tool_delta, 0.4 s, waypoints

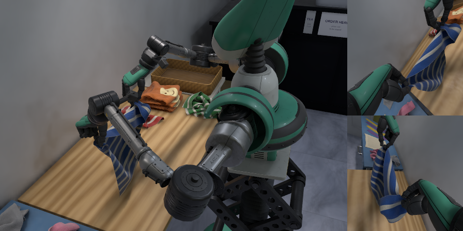R -158 656 1112, 0 100 0, -93 0 -38, 0, tips 16 47 122, 22 60 127, 4 54 126, -12 49 122, -28 51 109. L -249 657 866, 0 100 0, 65 -1 -76, 0, tips 16 -41 123, 17 -56 124, 7 -45 63, -10 -43 56, -22 -42 51. Base. Camera 978, -1 55 84, 100 3 0

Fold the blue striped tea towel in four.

R492492499500500500500t500499501i499491497m500498499r500500500l500500500 L500500500t504471485i506530483m500500501r500500500l500500500 B500499500
